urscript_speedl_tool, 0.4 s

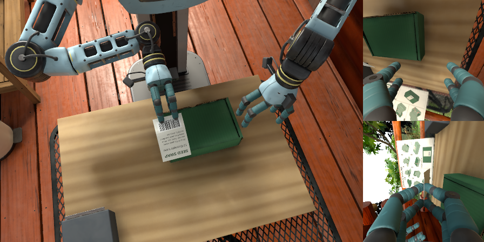R -32 652 296, 25 26 -93, -7 97 25, 0, tips 19 -5 131, 19 7 131, -19 7 130, -19 -5 130. L 207 658 301, -22 95 -22, 94 26 21, 88, tips 19 52 131, 19 -52 131, -19 -52 131, -19 52 131. Base. Camera 1560, 0 92 40, 100 0 0

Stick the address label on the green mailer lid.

speedl(in_tool([-0.123, 0.020, -0.042, -0.07, 0.00, 0.00]), a=5) # right
rq_move(255) # right
set_thumb([0.000, 0.000, 0.000]) # right
set_index([0.000, 0.000, 0.000]) # right
set_middle([0.000, 0.000, 0.000]) # right
set_ring([0.000, 0.000, 0.000]) # right
speedl(in_tool([0.000, 0.001, 0.000, 0.00, 0.00, 0.00]), a=5) # left
rq_move(54) # left
set_thumb([0.000, 0.000, 0.000]) # left
set_index([0.000, 0.000, 0.000]) # left
set_middle([0.000, 0.000, 0.000]) # left
set_ring([0.000, 0.000, 0.000]) # left
set_base([0.000, 0.000, 0.000])
